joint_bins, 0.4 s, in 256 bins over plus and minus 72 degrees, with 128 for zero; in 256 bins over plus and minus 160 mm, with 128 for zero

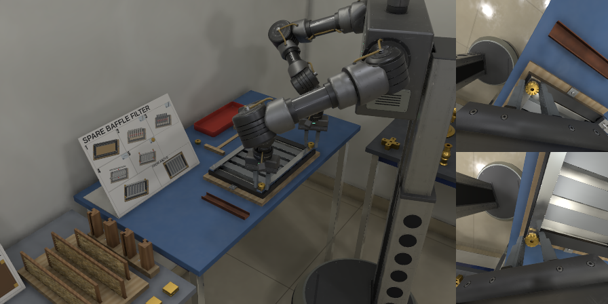R joints 73 11 -127 125 -65 -37 -73, 271 -143 914, 0 0 -100, 100 8 0, 29. L joints 69 25 -105 104 -71 -25 72, 411 170 914, 0 0 -100, 100 -10 0, 30. Torso joints 926. Base. Camera 179 1545 1949, 21 -81 -54, -97 -24 -1

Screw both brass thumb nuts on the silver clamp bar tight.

128 128 128 128 129 128 41 67 129 127 126 128 129 128 215 69 129 128 128 128
